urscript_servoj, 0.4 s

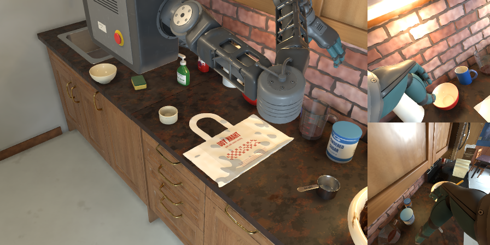R joints -44 76 58 143 53 -99 125, 406 -429 536, 47 18 -87, 17 -98 -12, 96, tips 15 -12 123, 21 106 124, 4 106 125, -13 107 122. L joints 34 36 -72 102 -14 -47 82, 546 51 227, 36 -21 -91, -91 14 -39, 28, tips 15 -25 124, 21 -67 125, 4 -69 125, -12 -69 122. Torso joints 688. Base. Camera -556 -956 1049, 49 62 -61, 78 -63 -1
servoj([-0.7707, 1.3287, 1.0133, 2.4953, 0.9322, -1.7326, 2.1861]) # right
rq_move(0) # right
set_thumb([0.015, -0.012, 0.123]) # right
set_index([0.021, 0.106, 0.124]) # right
set_middle([0.004, 0.106, 0.125]) # right
set_ring([-0.013, 0.107, 0.122]) # right
servoj([0.5924, 0.6288, -1.2547, 1.7801, -0.2378, -0.8241, 1.4358]) # left
rq_move(180) # left
set_thumb([0.015, -0.025, 0.124]) # left
set_index([0.021, -0.067, 0.125]) # left
set_middle([0.004, -0.069, 0.125]) # left
set_ring([-0.012, -0.069, 0.122]) # left
set_torso([0.688])
set_base([0.000, 0.000, 0.0000])

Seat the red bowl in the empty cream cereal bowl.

servoj([-0.7689, 1.3294, 1.0151, 2.4945, 0.9351, -1.7336, 2.1852]) # right
servoj([0.5495, 0.4813, -1.2661, 1.4081, -0.5753, -0.5461, 1.5369]) # left
rq_move(182) # left
set_thumb([0.015, -0.026, 0.125]) # left
set_index([0.021, -0.068, 0.126]) # left
set_middle([0.004, -0.068, 0.125]) # left
